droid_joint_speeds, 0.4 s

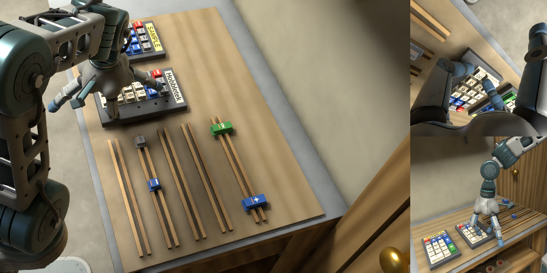R joints -1 -61 4 124 -11 43 -33, 341 328 59, -5 20 -98, -23 95 21, 29, tips 0 -25 157, 114 0 146, 0 23 157, -114 0 146. Torso joints 529. Camera 406 -336 865, 14 56 -82, 99 -10 10

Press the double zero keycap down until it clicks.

[-0.01, 0.00, -0.02, -0.02, 0.03, 0.08, 0.00, 0.81, 0.000, 0.000, 0.000, 0.011, 0.000, -0.008, 0.000, 0.000, 0.000, -0.011, 0.000, -0.010, 0.000]
